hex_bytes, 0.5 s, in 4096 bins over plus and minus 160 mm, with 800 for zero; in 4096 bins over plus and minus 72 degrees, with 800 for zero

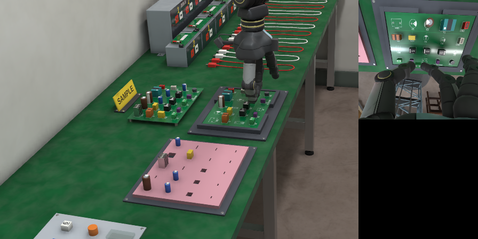R 143 670 1454, -1 100 -1, 36 1 93, 12, tips 0 -19 176, 30 110 167, 0 16 178, -30 116 165. Camera 736, -4 45 89, 100 9 0

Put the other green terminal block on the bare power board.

7CB8EF954804802806FFF800800800800800800800800800800800800
